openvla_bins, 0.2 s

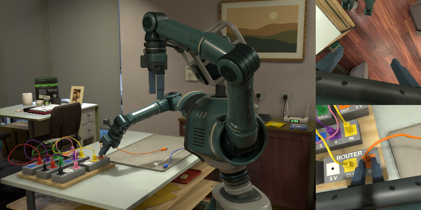R -274 237 1901, -50 74 46, 53 -15 83, 14. L -5 -38 1165, 1 98 17, 21 17 -96, 110. Base. Camera 633, -1 -99 -17

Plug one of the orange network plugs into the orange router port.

127 139 131 126 129 125 0 128 128 128 128 128 128 255 128 128 128
